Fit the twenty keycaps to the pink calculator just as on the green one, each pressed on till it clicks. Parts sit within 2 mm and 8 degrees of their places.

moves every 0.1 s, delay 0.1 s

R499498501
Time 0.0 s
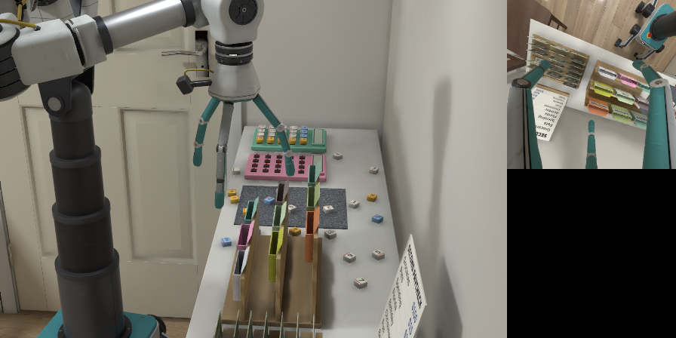C524 R492633536500600500525500597175t500404700i583548700m417548700e403577521

B501503501
B505512505
B510525510
R502498506 B514538514
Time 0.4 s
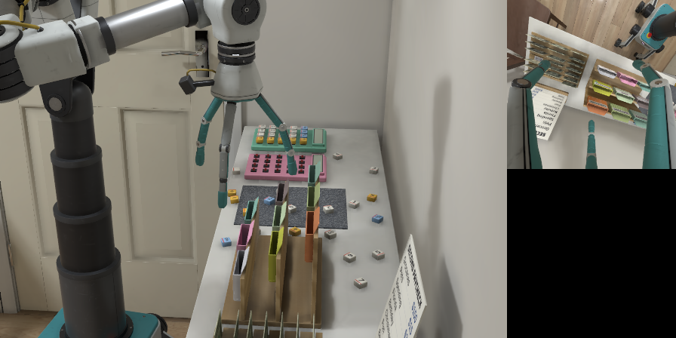C524 R496633539500600501524499597175t500404700i583548700m417548700e408577525

B518548518
B521555521
B522560523
B522561524
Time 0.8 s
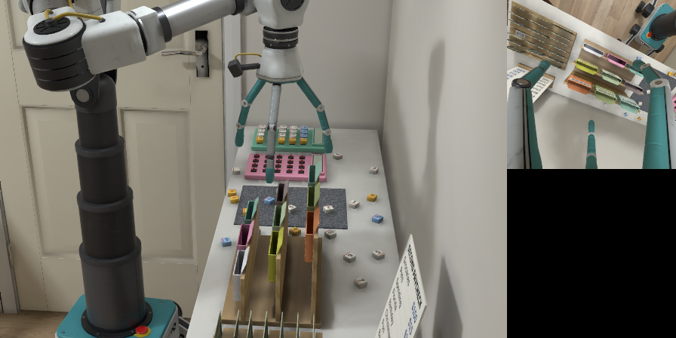C524 R514633563500600500519500598175t500404700i583548700m417548700e425577540

B523559524
B522555523
B519550520
B515541517
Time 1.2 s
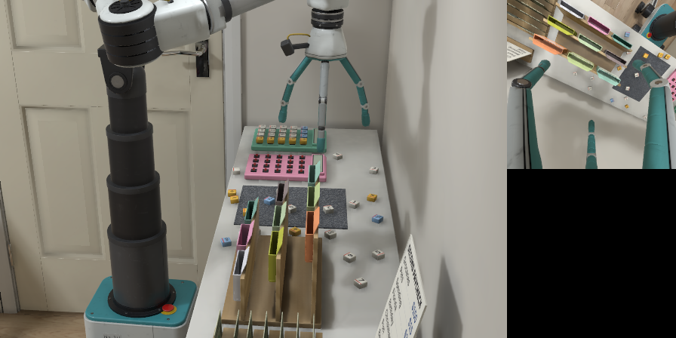C524 R536633594500600500512500599175t500404700i583548700m417548700e447577564

B512530512
B507518508
hold
R498500497
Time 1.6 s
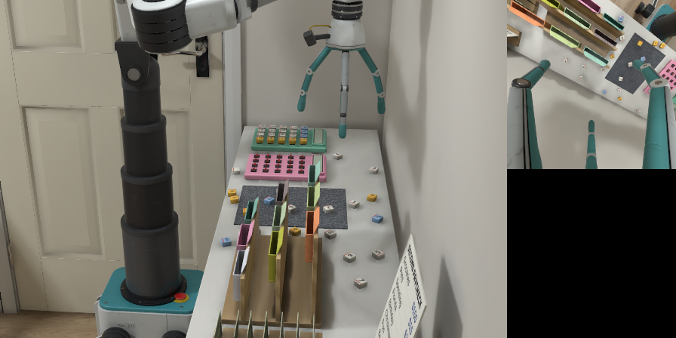C524 R545633609500600500509500600175t500404700i583548700m417548700e459577578

hold
hold
hold
hold
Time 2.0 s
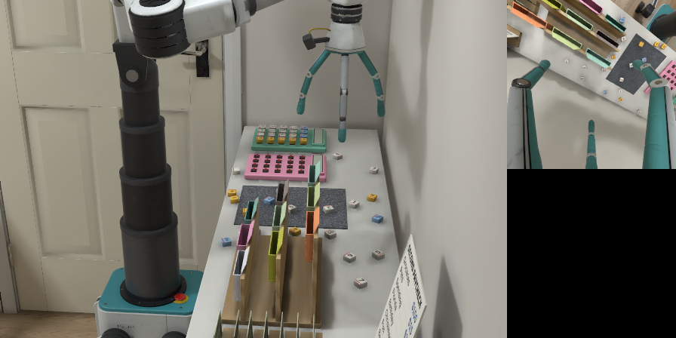C524 R545633606500600501509499600175t500404700i583548700m417548700e459577578

hold
hold
hold
hold
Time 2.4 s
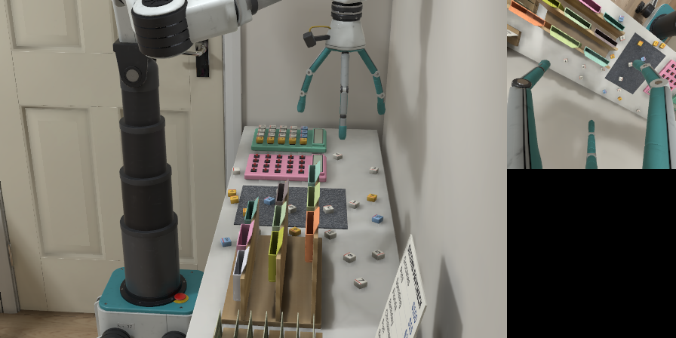C524 R545633608500600500509500600175t500404700i583548700m417548700e459577578

R499501504499498500500t500501500i499500500m501500500
R498505508499496500500t500507500i494497500m506497500
R498509513498494500500t500512500i490494500m510494500
R498513517497492500500t500511500i490494500m510494500
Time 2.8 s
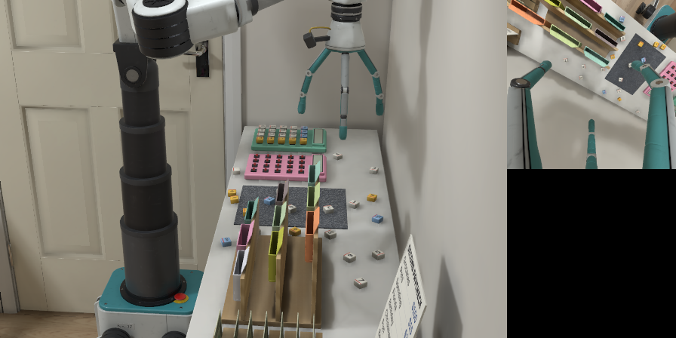C524 R545634609500600499506501600164t500412700i577544700m423544700e460578579

R497517521496489499500t500511500i491494500m509494500
R497521525495486499500t500511500i491494500m509494500
R497525530494484500500t500511500i491495500m509495500
R497528534493482500500t500511500i490495500m510495500
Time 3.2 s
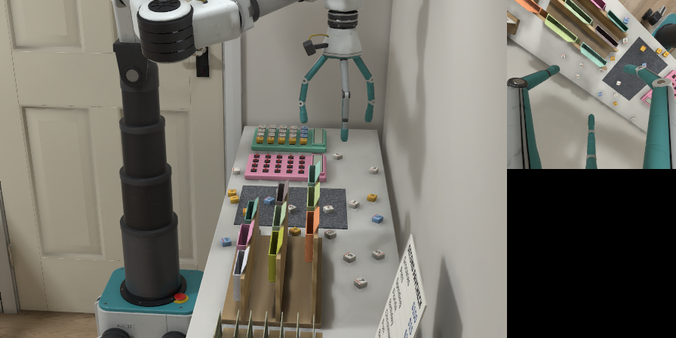C524 R544640614501600495495505600138t500425700i566537700m434537700e461580579

R497531536493481501500t500511500i490495500m510495500
R497532537492480501500t500502500i497498500m503498500
R496532537492480501500t500513500i483490500m517490500
R496531536493481501500t500503500i497498500m503498500
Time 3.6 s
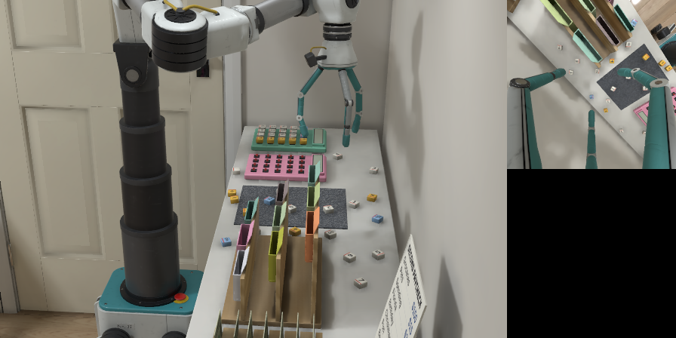C524 R544651625501599486472514595112t500437700i554531700m446531700e468587584

R496528533494483502500t500510500i489493500m511493500
R496525529494484502500t500496500i506503500m494503500
R497521525495487502500
R498517520496489501500
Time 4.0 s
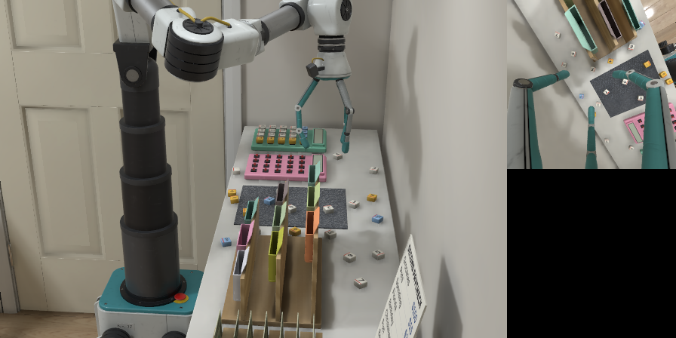C524 R543659634502598480455519587106t500440700i551529700m449529700e473592588

R498512516497492501500
R498509511497494501500
R498505508
hold
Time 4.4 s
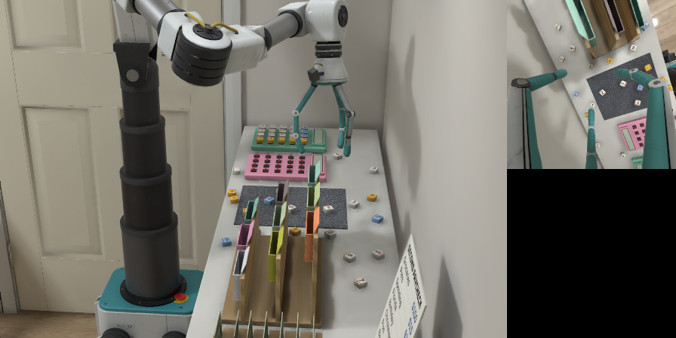C524 R543663638503597477449521583110t500438700i553530700m447530700e475594590

hold
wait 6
R498497502
R498497503
hold
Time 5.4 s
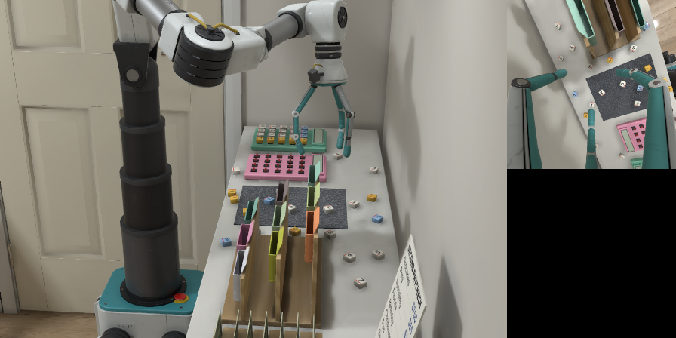C524 R543663639503597477448521583110t500438700i553530700m447530700e476595591

hold
hold
R499500509501504500500
R498502518503509501500
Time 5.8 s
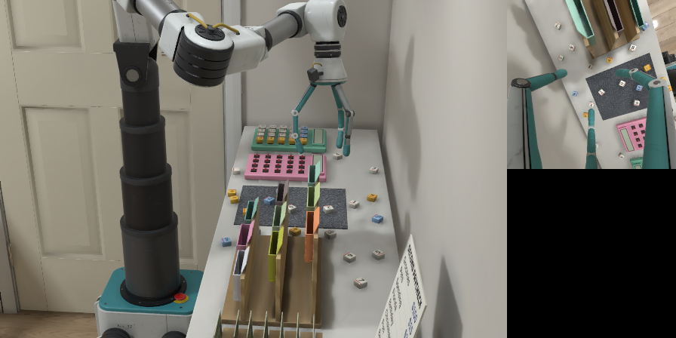C524 R543663639503597477448521583110t500438700i553530700m447530700e476595591

R497506532504517502500
R496509544506523503500e520511520
R495511557506530505500e529506526
R495512565506535506500e533504530
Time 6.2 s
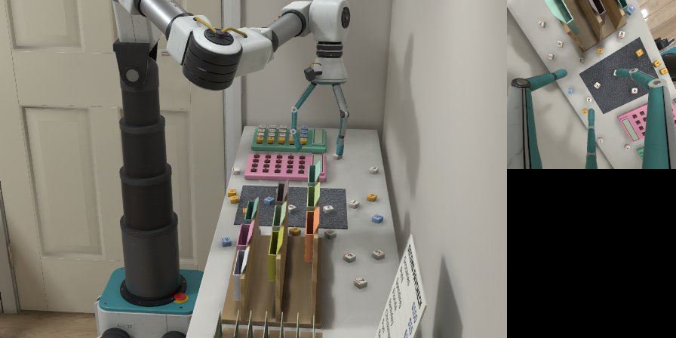C524 R542665649497598482463516592110t500438700i553530700m447530700e480598595

R495514571506539507500e536502534
R494515573505540508500e533507537
R494515574503540510500e530512541
R493515574502540511500
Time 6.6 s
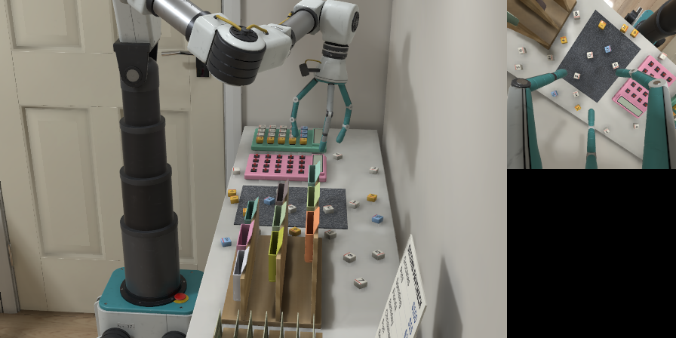C524 R539671674482598493507509599110t500438700i553530700m447530700e493600609

R493516573501540512500
R493516572500539512500
R494515566499535512500
R495512558498531511500
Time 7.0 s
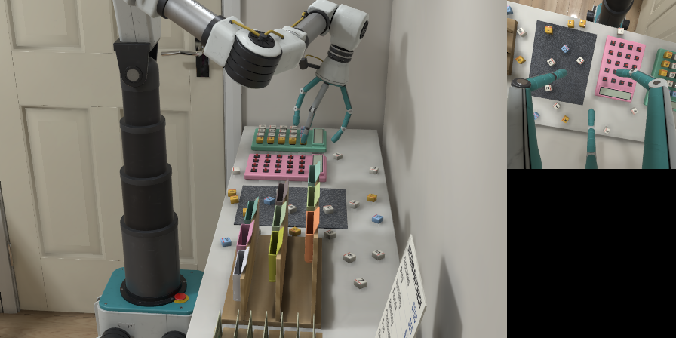C524 R537675694470595502542511590110t500438700i553530700m447530700e499605620

R496509545498524509500
R496507533498517507500
R497504519499510504500
hold
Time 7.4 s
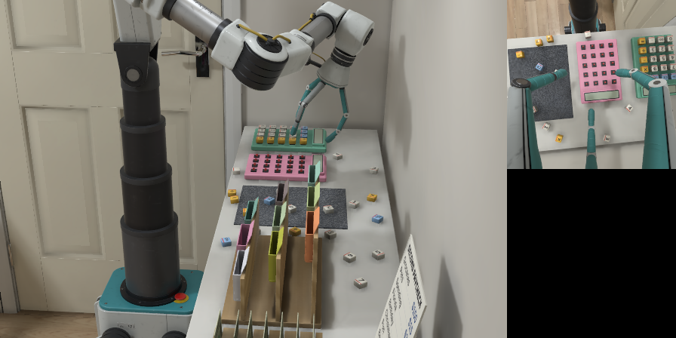C524 R535679709461592509563519575110t500438700i553530700m447530700e503610633

hold
hold
R499499501
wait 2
R498500509501499499500
R496501518501498498500
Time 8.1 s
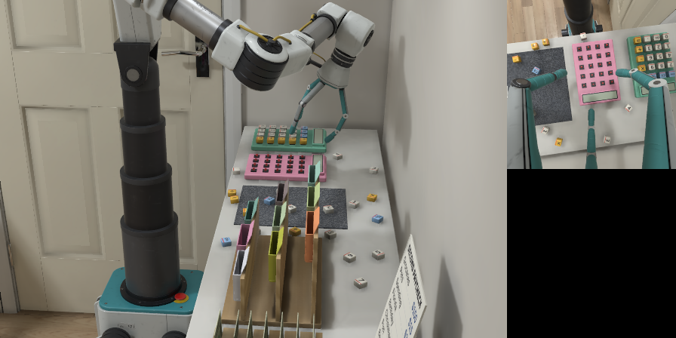C524 R535679710461592510564519574110t500438700i553530700m447530700e503611634

R494504532502497496500
R491506544503495494500
R489508557504494493500
R487509567504493492500e507509538
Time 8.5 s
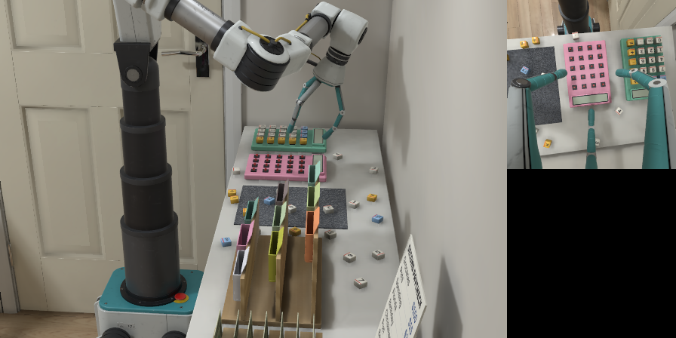C524 R534680720464593511562515577110t500438700i553530700m447530700e504612638

R487510573504492491500e507508544
R486511576504492490500e506508547
R486511576505492490500
R486511574505492490500
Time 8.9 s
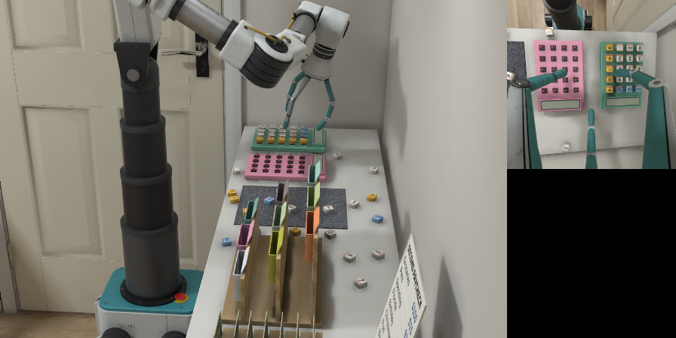C524 R531684742472595512556506583110t500438700i553530700m447530700e506615651

R487510567504493491500
R489508558503493492500
R491506544503495494500
R494504532502496495500
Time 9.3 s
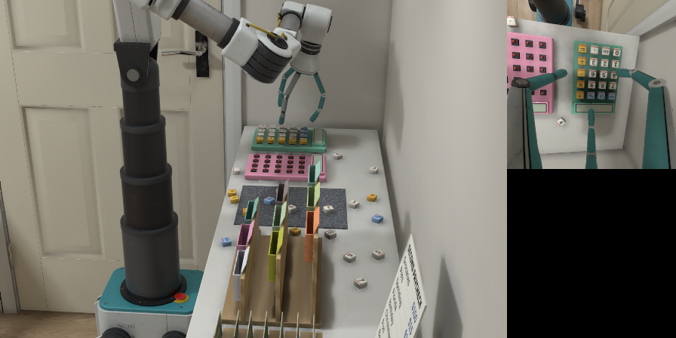C524 R528687763480597514549498587110t500438700i553530700m447530700e506617666

R496502519
hold
hold
hold
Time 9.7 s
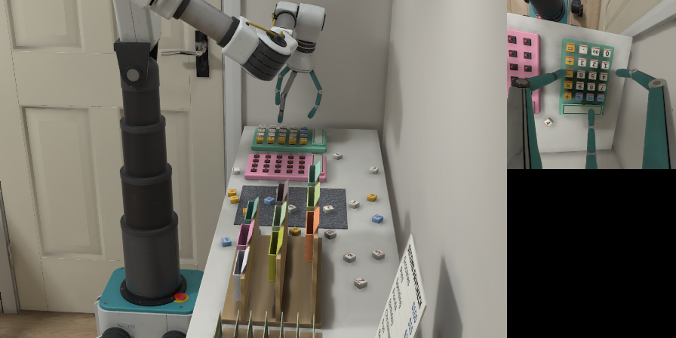C524 R527688769482597515547495588110t500438700i553530700m447530700e506618672

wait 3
R501500492500498500500t500505500i496498500m504498500
R504501482501494499500t500510500i491495500m509495500
R509502466501489498500t500511500i490495500m510495500
R512502452502485497500t500511500i490495500m510495500
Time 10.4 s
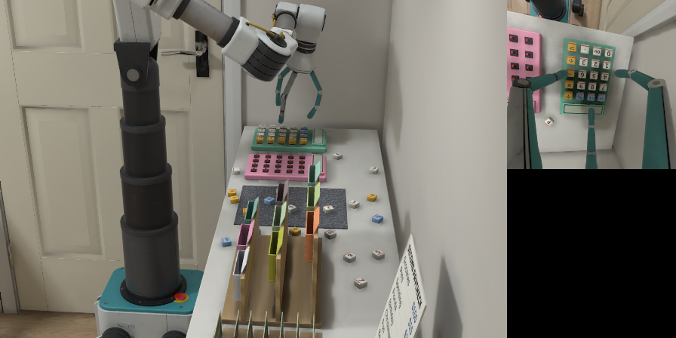C524 R528689767482597515545495589100t500444700i549528700m451528700e506618671

R516503438502481497500t500512500i490494500m510494500
R518504429502478497500t500512500i490494500m510494500e500488441
R519504423502476497500t500512500i489494500m511494500
R520504421502475497500t500513500i489494500m511494500
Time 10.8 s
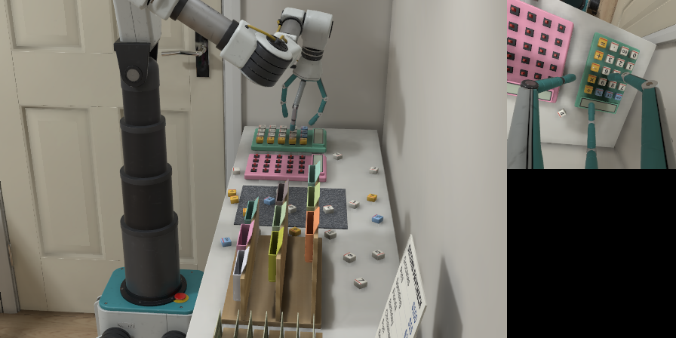C524 R533690747483598514525491596066t500461700i535520700m465520700e506615651

R520504420502475497500t500513499i489494499m511493499
R520504420502475497500t500504499i495497499m505497499
R520504420502475497500t500514496i483490495m517490495
R520504420502475496500t500503500i497498500m503498500
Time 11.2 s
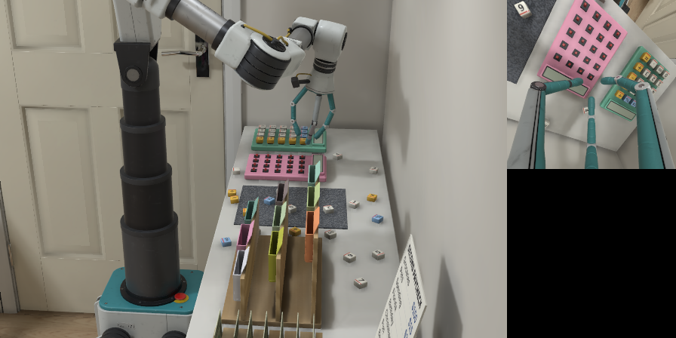C524 R539692721483598512498488599040t500474699i523514699m477513699e503611633

R520504420502475497500t500509498i490494497m511494497
R520504420502475497500t500495502i505503502m495503502e485481456
R520504419501475497500e484481459
R519504419501476497500t500495502e484481462
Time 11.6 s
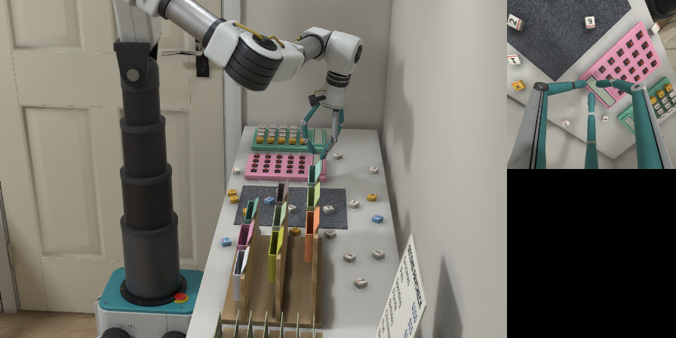C524 R546693695484598510471486595026t500479698i516510698m484509698e498605618

R518504419501476497500i502501501
R517504419501476497500
R517504419501477497500
R516504419501478497500
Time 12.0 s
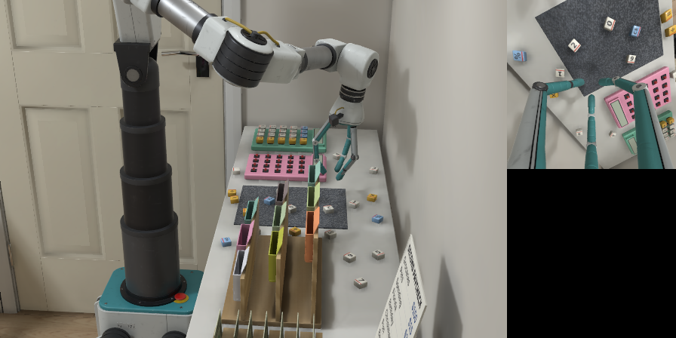C524 R551695673484598508450485585033t500476700i520512699m480511699e493602610

R515504418501479497500
R513504418501480497500
R511503417500482496500e485488479
R509503417500485496500e484488480
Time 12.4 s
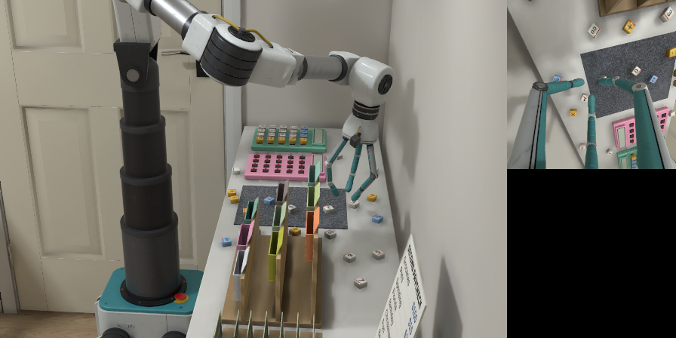C524 R556697647486599506431486571033t500477700i520512699m480511699e488598602

R506503417499488496500e483489481
R502504417499491496500e482492482
R498504417498495495500
R495504416498499495500
